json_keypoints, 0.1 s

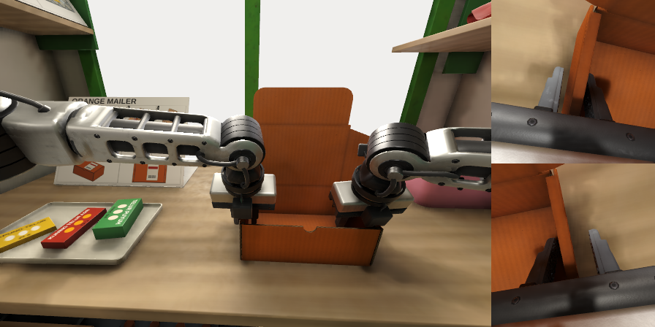R 491 -179 27, 46 -9 -88, 5 -99 12, 41. L 477 46 30, 42 2 -91, 4 -100 0, 26. Base. Head 6 21. Camera 132 10 289, 93 10 -36, 10 -99 0
{"right": {"points": [435.7, -168.8, 133.1, 489.1, -149.1, 23.2, 492.2, -209.2, 30.6]}, "left": {"points": [427.5, 44.6, 138.7, 478.3, 23.5, 29.6, 476.5, 69.4, 29.5]}, "base": [0.0, 0.0, 0.000], "head": [0.104, 0.366]}

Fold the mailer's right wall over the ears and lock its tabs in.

{"right": {"points": [436.7, -174.1, 145.4, 488.9, -147.4, 37.3, 491.2, -201.2, 38.5]}, "left": {"points": [423.3, 44.6, 182.9, 476.5, 23.0, 75.0, 474.9, 69.0, 74.8]}, "base": [0.1, -0.1, 0.000]}
